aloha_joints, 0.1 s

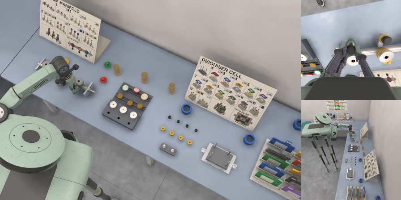R joints -83 103 75 121 72 96 -17, 595 138 108, 0 0 -100, 40 92 0, 21. Torso joints 602. Base. Camera -63 -516 1771, 38 12 -92, 25 -97 -2
[-1.452, 1.790, 1.316, 2.110, 1.248, 1.672, -0.293, 0.17, 0.602, 0.000, 0.000, 0.000]

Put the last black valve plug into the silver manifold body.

[-1.453, 1.786, 1.322, 2.113, 1.254, 1.668, -0.294, 0.10, 0.602, 0.000, 0.000, 0.000]
